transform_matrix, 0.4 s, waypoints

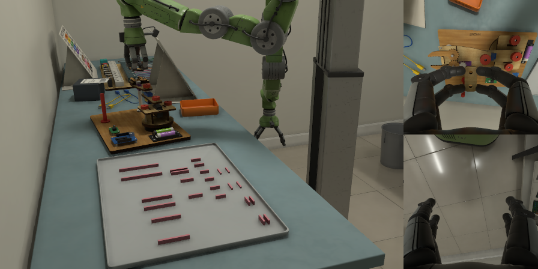R 71 -458 518, 0 0 -100, 99 13 0, 126, tips 18 -74 147, 18 74 147, -18 74 147, -18 -74 147. L 579 70 1010, -1 1 -100, -46 89 1, 16, tips 19 16 130, 18 -16 130, -18 -17 130, -18 17 130. Base. Camera 246 1480 1314, 8 -93 -36, -100 -7 -3
right matrix: -0.131 0.991 0.000 0.071 0.991 0.131 0.003 -0.458 0.003 0.000 -1.000 0.518; gripper: 0.126; thumb: 0.018 -0.074 0.147; index: 0.018 0.074 0.147; middle: -0.018 0.074 0.147; ring: -0.018 -0.074 0.147
left matrix: -0.887 -0.461 -0.007 0.579 -0.462 0.887 0.007 0.070 0.003 0.010 -1.000 1.010; gripper: 0.016; thumb: 0.019 0.016 0.130; index: 0.018 -0.016 0.130; middle: -0.018 -0.017 0.130; ring: -0.018 0.017 0.130
base: 0.000 0.000 0.000

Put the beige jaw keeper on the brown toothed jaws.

right matrix: -0.131 0.991 0.000 0.071 0.991 0.131 0.002 -0.458 0.002 0.000 -1.000 0.518
left matrix: -0.880 -0.476 -0.011 0.582 -0.476 0.880 -0.003 0.026 0.011 0.003 -1.000 0.983; gripper: 0.001; thumb: 0.019 0.014 0.129; index: 0.018 -0.013 0.128; middle: -0.018 -0.012 0.127; ring: -0.018 0.012 0.127
